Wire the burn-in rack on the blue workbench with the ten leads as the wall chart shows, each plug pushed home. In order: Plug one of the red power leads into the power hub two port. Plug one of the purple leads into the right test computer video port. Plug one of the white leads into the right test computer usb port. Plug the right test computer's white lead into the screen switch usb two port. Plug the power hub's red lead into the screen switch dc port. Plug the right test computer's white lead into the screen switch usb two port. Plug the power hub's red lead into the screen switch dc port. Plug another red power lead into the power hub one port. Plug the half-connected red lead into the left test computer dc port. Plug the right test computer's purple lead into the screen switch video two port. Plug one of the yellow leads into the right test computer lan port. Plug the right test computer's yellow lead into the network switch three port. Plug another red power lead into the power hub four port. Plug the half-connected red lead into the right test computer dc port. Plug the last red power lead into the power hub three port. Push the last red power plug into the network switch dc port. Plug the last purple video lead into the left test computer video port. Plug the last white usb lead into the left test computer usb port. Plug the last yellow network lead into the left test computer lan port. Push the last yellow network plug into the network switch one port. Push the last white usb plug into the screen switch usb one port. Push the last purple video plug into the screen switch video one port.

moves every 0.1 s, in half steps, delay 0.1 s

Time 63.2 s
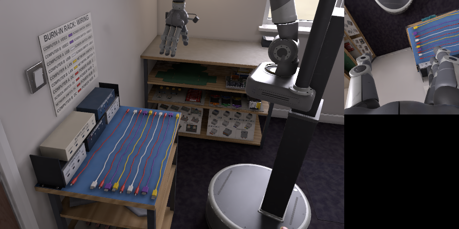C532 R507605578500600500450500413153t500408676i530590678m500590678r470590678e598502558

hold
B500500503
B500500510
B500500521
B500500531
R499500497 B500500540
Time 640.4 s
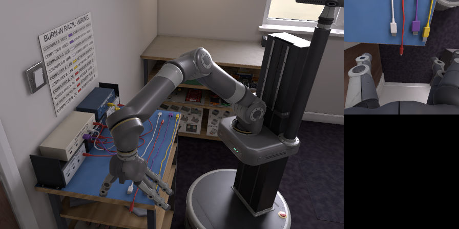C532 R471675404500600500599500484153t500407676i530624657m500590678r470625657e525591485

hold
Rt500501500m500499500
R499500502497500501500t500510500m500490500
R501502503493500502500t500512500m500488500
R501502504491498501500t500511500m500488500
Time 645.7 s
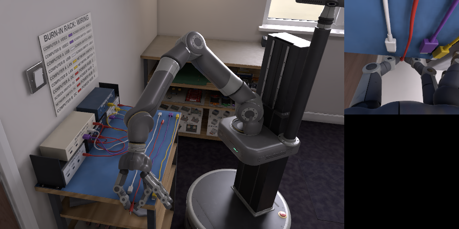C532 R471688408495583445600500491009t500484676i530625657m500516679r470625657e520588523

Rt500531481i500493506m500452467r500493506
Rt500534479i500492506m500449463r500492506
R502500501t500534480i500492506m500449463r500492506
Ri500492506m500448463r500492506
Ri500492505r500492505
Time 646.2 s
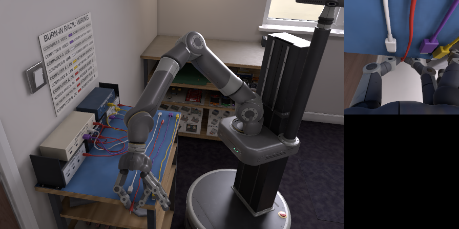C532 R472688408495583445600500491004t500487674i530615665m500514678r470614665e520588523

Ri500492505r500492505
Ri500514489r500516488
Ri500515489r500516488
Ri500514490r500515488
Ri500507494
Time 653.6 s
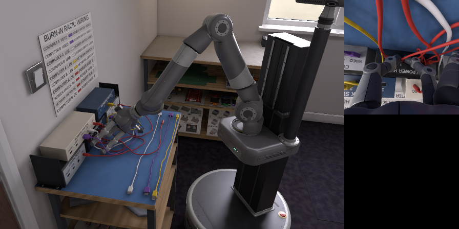C532 R428681502421561509492504400004t500487674i530624657m500514678r470627655e546569527

R503502499
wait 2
Rt500491502i500501499m500497498r500498503
Rt500489502m500506500r500497503
Rt500489502m500507500
Rm500508501r500497503
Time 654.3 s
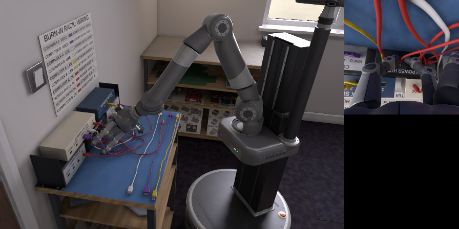C532 R429681502421561509492504400012t500480676i530624658m500515677r470625657e546569526

R504494501t500495501m500507501r500501499
R515482501
R530466497
R547456492t500501500m500499501r500502498
R551458492499502497500t500503499m500497500r500503497
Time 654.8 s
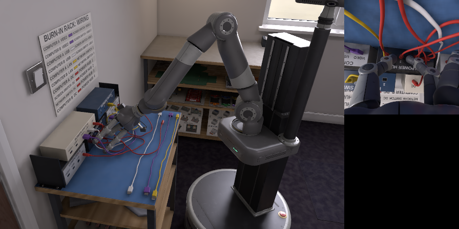C532 R436675501421561509492504400024t500475677i530624658m500522678r470622659e555564524

R542464495499502491500t500504499
R534468494498502487500
R532470494498502487500
R527474496498504487500m500499500e537492497
R516480497497504484500e522496505
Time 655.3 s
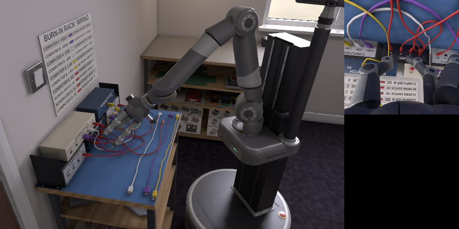C532 R445666500427567510490504401018t500478676i530624658m500519678r470622659e570560520

R509484499497504482500
R510486495496502482500
R509484497496502482500
R509482499496504482500
R513476498494506475500
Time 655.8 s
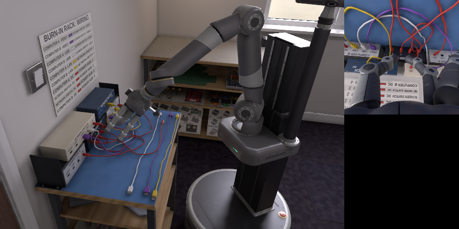C532 R449662499438578510488502401017t500479676i530624658m500519678r470622659e573559520

R520470496494506468500
R518474496493504470500
R511482497494502479500
R504492499497502489500
hold
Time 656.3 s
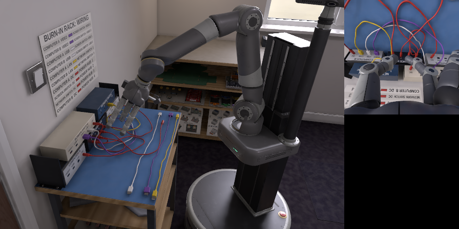C532 R453656498457590507484500401017t500479676i530624658m500519678r470622659e571560522

hold
R500498500
hold
R500500500t500490504m500510503
Rt500467508m500533507
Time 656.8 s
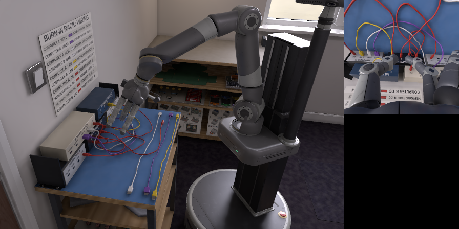C532 R453656498458591507484500401017t500479676i530624658m500519678r470622659e570560522

Rt500443504m500556503
Rt500444498m500559496
Rt500455492m500541493
Rt500475493
hold
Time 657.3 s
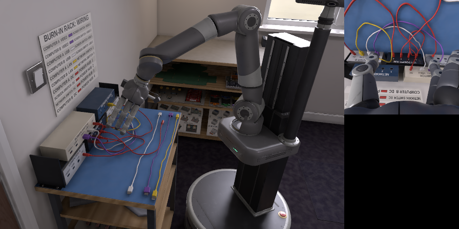C532 R453656498458591507484500401149t500415679i530624658m500587679r470622659e570560522

hold
R505500504499506497500t500502499i500501499m500496500r500502498
R510500509499512497500t500511500m500488500
R513502513497514497500
R518502516497518495500t500510499m500490499r500503497
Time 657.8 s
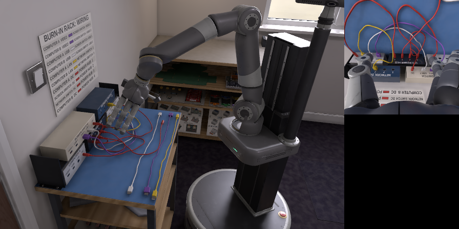C532 R455656500460591509478500402143t500415677i530623659m500581679r470621660e571560522

R521502520496524492500t500508499m500490499
R523502520496526492500t500507499m500489500
R523504525496528492500t500506500m500488500
R525504525494530492500t500507500m500487500
R525504525494532492500t500507500m500488500
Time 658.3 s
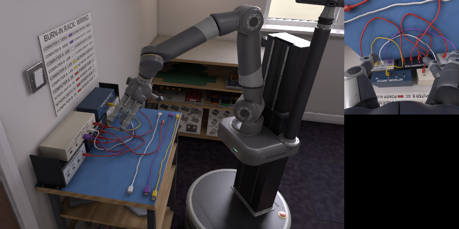C532 R461657505468594513455498411115t500426676i530623659m500565678r470621661e573559521

R525504525494532494500t500508500m500488500
R525504525494530494500t500508500m500488500
R527506526494530494500t500509499m500488495
R527508526492532493500t500510500m500488490
R527508526491530495500t500510500m500486483
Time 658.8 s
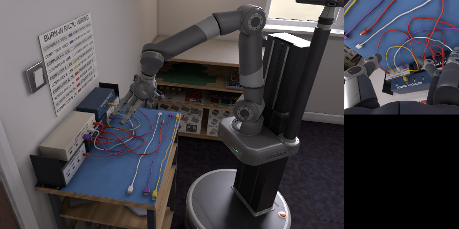C532 R468658513478596515430496428084t500437676i530623659m500545675r470621661e575559521

R527510528491530495500t500510500m500489487
R527510528491532495500t500510500m500490493
R527512526491530495500t500511493m500490498
R527514526492530497500t500512488m500487499
R527514528492530497500t500512484m500487499
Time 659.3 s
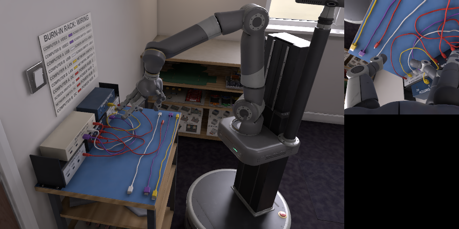C532 R477662521486598512411493455046t500456671i530623659m500525660r470621661e578558520

R527514528491530497500t500512487m500495500
R527516526490530499500t500509492m500495500
R527518526490530499500t500507497
R529518528492532499500t500506500
R529516528491530501500t500505501
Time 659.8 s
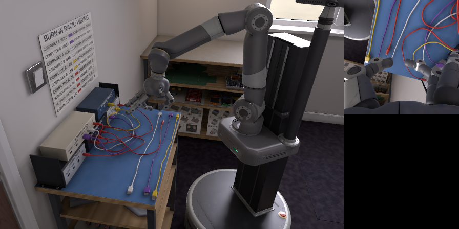C532 R484666527490599506402491481024t500469657i530623659m500516660r470621661e582558519

R529516527491530501500t500507501
R525518525491528501500t500506500
R519526519493522502500t500506500
R513530511496514501500t500505500
R507530504t500505500
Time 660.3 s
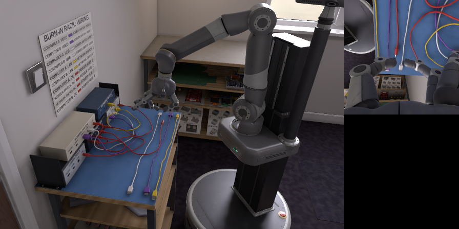C532 R490672533489599501401489507015t500477658i530623659m500515660r470621661e584558518

R501526503t500501499m500498499
R502520501t500503498i500499500m500493497r500502498
R502514501t500501499i500502498m500498499r500504496
R500508500t500504499i500500499m500495498r500502499
Rt500501501i500503497m500504502r500505496
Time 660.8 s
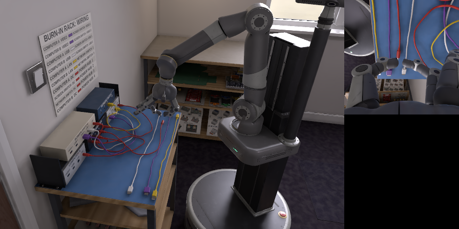C532 R491678534490599501401490508008t500481657i530620661m500511658r470620661e582558520

Rt500501501
Ri500506494r500503497
hold
hold
R500512481
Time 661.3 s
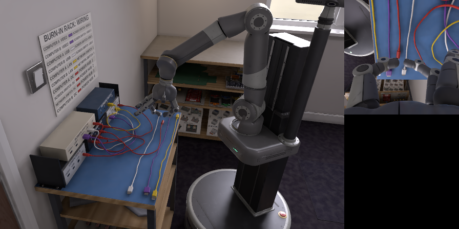C532 R491678534490599501401490508010t500482658i530619662m500515660r470624657e582558520

R502526463
R502534454
R503536459
R501536473
R500532487
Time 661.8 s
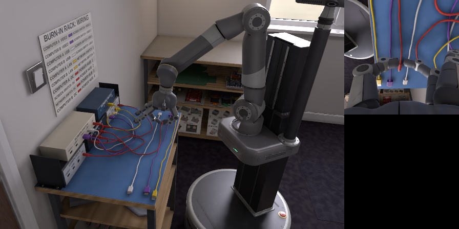C532 R492686524490599501401490508010t500482658i530619662m500515660r470625657e577558522

R501518498
hold
hold
Rt500505501m500495500
hold
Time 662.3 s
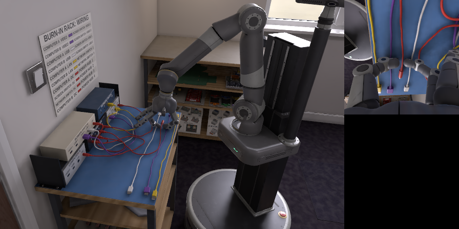C532 R492689524490600501401490508008t500483657i530619662m500514660r470625657e576559522

Rm500495500
Rt500499500m500495500
Rt500498500m500495500
Rm500495500
Rm500495500
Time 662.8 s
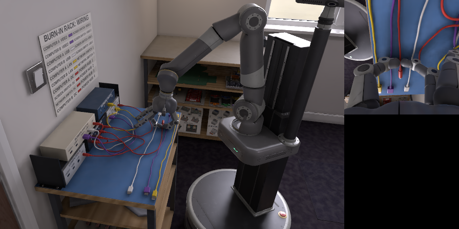C532 R492689524490600501401490508000t500484657i530619662m500506660r470625657e576559522

Rt500502500i500505495m500498499r500499501
Rt500505499i500503498m500496497r500495505
Rt500506498i500498502m500493495r500493506
Rt500506498i500494504r500493506
Ri500492506r500492506
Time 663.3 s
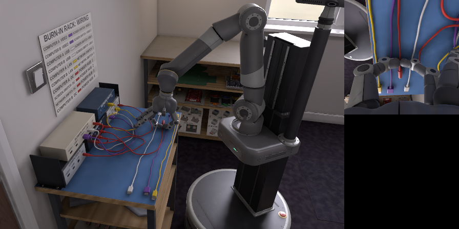C532 R492689524490600501401490508000t500484657i530617664m500505660r470618662e576559522

R497492501i500492506r500492506
R497470501i500492505r500492506
R498448499i500493504r500492505
R500432500i500496502r500493505
R501432515i500494503r500495503
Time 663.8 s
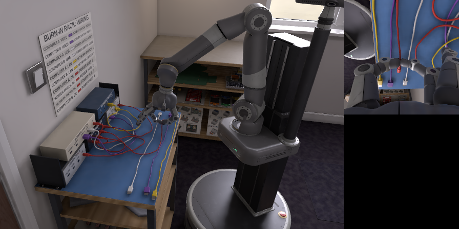C532 R491679524489599501401489508000t500485657i530605671m500506660r470607671e583558518

R504444539499502502500i500493504r500496502
R506466565499506502500r500500499
R508490583499508502500i500495502r500498501
R508506589501508503500r500495502
R510514585501508503500i500498501r500494503
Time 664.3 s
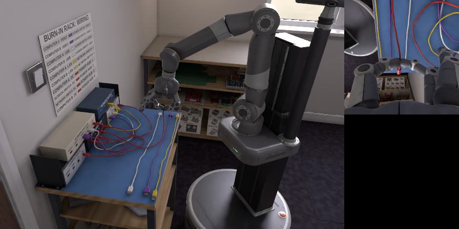C532 R493671544487599501402487514000t500485657i530597675m500506660r470600674e587558517

R508524572i500498501
R506540557502504501500r500495502
R504552544
R504556533
R506548527i500499500
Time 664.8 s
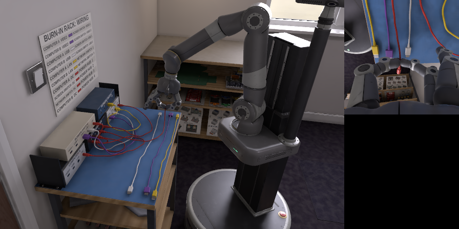C532 R495682557487599502402487516000t500485657i530595676m500506660r470595676e580558524

R506528527
R504512520
R501506509
hold
hold
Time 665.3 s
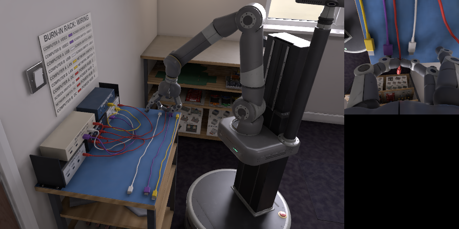C532 R496687561486599502402486516000t500485657i530594676m500506660r470595676e577559527

R500498500
hold
hold
hold
R499500496
R499500491
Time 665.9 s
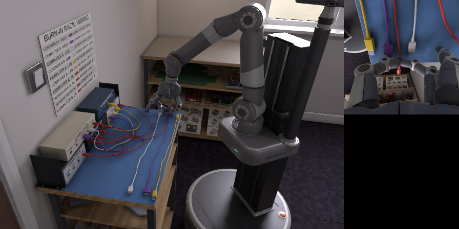C532 R496687561486599502402486516000t500485657i530594676m500506660r470595676e577559527

hold
hold
hold
Ri500503499m500494496r500503499
Rt500501499i500514493m500501498r500514493
Rt500497500i500519489m500509499r500517491
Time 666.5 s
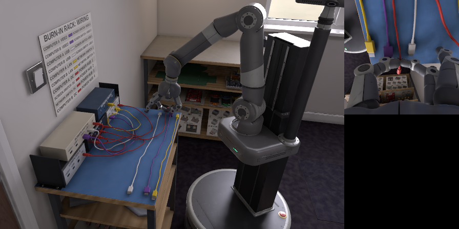C532 R495687560486599502402486516000t500485657i530596676m500506660r470597675e577559527

Rt500495501i500521487m500511500r500520487
Rt500495501i500518487m500510501r500516489
Ri500512491r500513490
Rm500502500
hold
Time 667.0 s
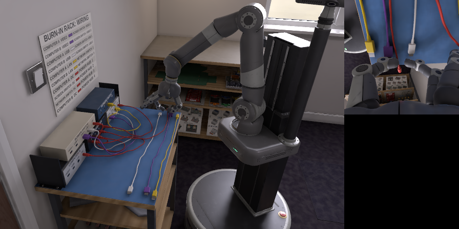C532 R495687560486599502402486516014t500481658i530624658m500518660r470623658e577559527

R500488500
R501468503
R504456518498500493500i500502498
R509456543497500484500
R510466554497500482500
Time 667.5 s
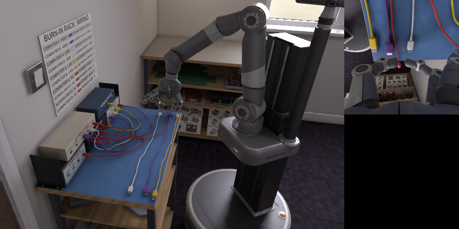C532 R496679562490599502402490516014t500480658i530623658m500518660r470624658e579559526

R508474547497500484500
R505486529497500489500
R502496513500500494500
hold
R500498500
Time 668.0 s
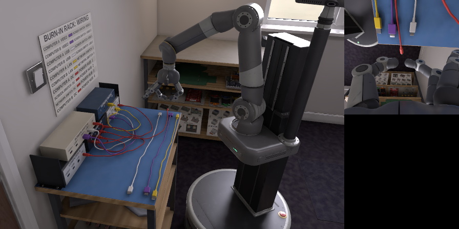C532 R498675571500600500401500516015t500480658i530623659m500518660r470624658e575559530

hold
R500500500t500497503m500503503
Rt500483514m500518513
Rt500460521m500544520
Rt500442516m500559515
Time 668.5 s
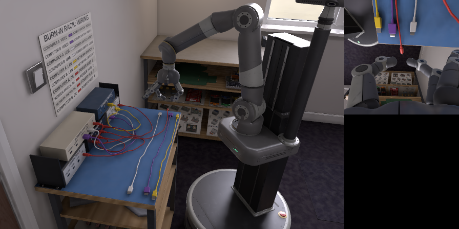C532 R498675571500600500401500516049t500465671i530623659m500537674r470624658e575559530

Rt500447506m500552504
Rt500462497m500532497
Rt500480496
hold
Rm500501500
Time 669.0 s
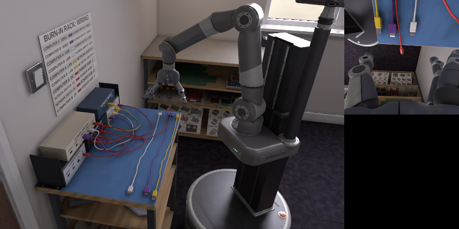C532 R498675571500600500401500516153t500408676i530623659m500590678r470624658e575559530

Rt500507500i500502498m500492500
R500502500502500501500t500512500m500488500
R501502498504498501500t500510499m500489499
R501502498506496502500t500508498m500490499
R501504498506498502500t500507499m500489500
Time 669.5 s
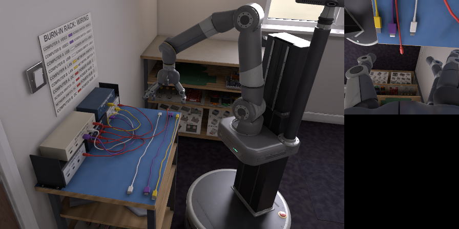C532 R498675571499600503401499514133t500420676i530622659m500576678r470624658e576559529

R501506498506498502500t500507500m500488500
R501504498508496503500t500507500m500488500
R501504498509496503500t500507500m500488500
R501506498509496503500t500508500m500488500
R501506498509496503500t500508500m500488500
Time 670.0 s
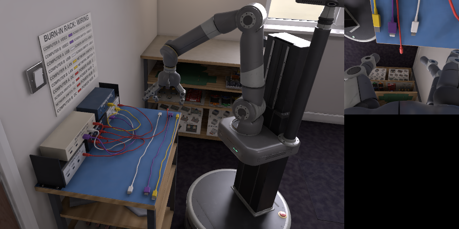C532 R498677571496599510401495511104t500430676i530622659m500558678r470624658e578559527

R503506499509496503500t500509500m500488500
R501506498509496503500t500509500m500488500
R501508496511496504500t500509499m500488500
R501508496511494504500t500510500m500488500
R501506496511496504500t500510500m500488500
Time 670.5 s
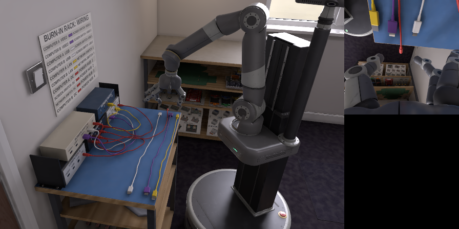C532 R498679570493598519401491506074t500443676i530622659m500540678r470624658e580558524

R501506498509496505500t500510500m500488500
R501506498509496505500t500511500m500488500
R503506499509496503500t500512500m500489500
R501506496508498503500t500512500m500495500
R501504498505498504500t500512500m500496500
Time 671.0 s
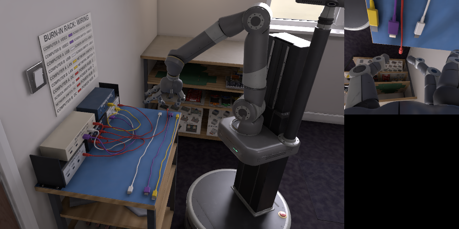C532 R499680570488596527401487502042t500458676i530622659m500523678r470624658e582558522

R500504500505498504500t500512500
R503504499506498502500t500513500
R501504498506498502500t500502500m500498500
R501502498506498502500t500508497i500501499m500486495r500499501
R500502500504498501500t500504500i500503498m500501500r500501499
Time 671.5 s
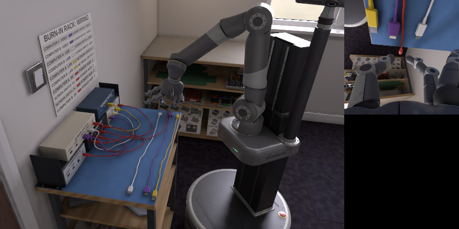C532 R499681570486594532401485500025t500471676i530622659m500518677r470624658e584558521

R500502500t500507498i500502498m500493497r500499500
R502502501502500501500t500514496i500498501m500485494r500497503
Rt500500501i500502499m500503501r500502498
Rt500498502m500510504
hold
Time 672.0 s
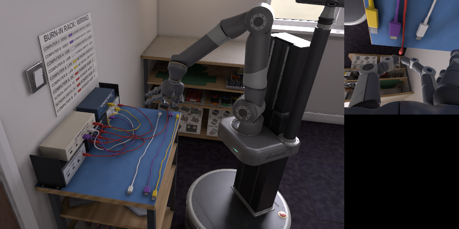C532 R499682570485593533401484499014t500478675i530623658m500515676r470623659e584558520

Rt500498501
hold
hold
R497514497m500501500
R496528494497500501500
R496532494496500501500
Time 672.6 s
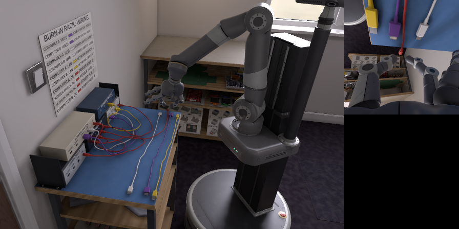C532 R498684569485593533401484499022t500476676i530624657m500521678r470625657e582558522

R500526494
R499514496
hold
R500500500
hold
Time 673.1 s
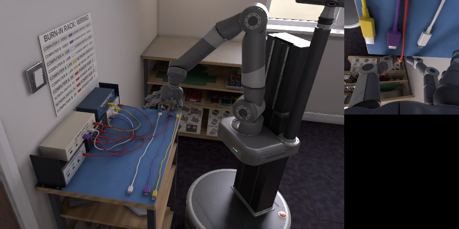C532 R498688568485594531401484499022t500476676i530624657m500521678r470625657e579558523

hold
R500500500498500499500t500505500m500495500
hold
Rt500505500m500495500
Rt500505500m500494500
Rt500505500m500495500
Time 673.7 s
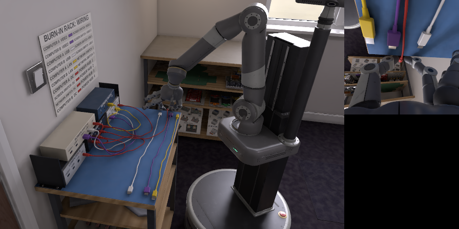C532 R498688568485594530401484500011t500482676i530624657m500516678r470625657e579558524

Rt500505500m500494500
Rt500506497i500499501m500489495r500499501
Rt500520490i500495505m500468482r500494505
Rt500532482i500493506m500453467r500493506
Rt500535479i500492506m500450463r500492506
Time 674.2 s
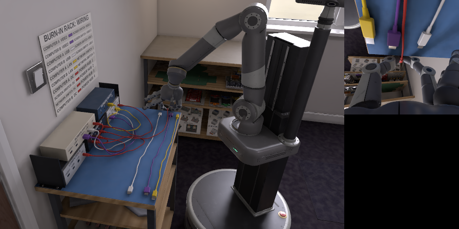C532 R498688568485594530401484500005t500484675i530621661m500513678r470620661e579558524

R500500500i500492506m500450463r500492506
Rt500530483i500492506m500455469r500492506
Rt500525487i500492505m500461476r500492505
Rt500520491i500492505m500467483r500492505
Rt500515493i500492505m500474487r500492505
